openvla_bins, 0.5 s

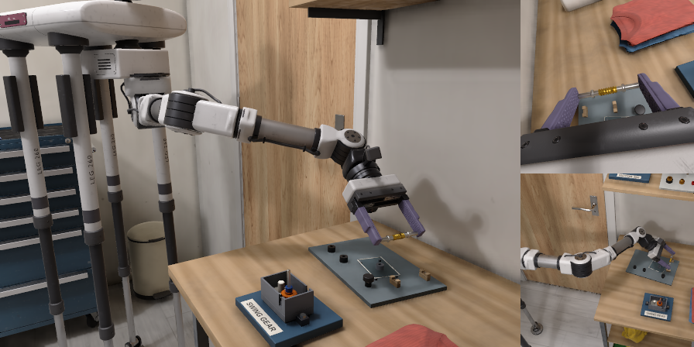R 257 112 779, 30 76 -58, -94 11 -33, 87. Base. Camera 428, -3 -97 -25

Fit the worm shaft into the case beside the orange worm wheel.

46 134 91 128 115 126 183 128 128 128
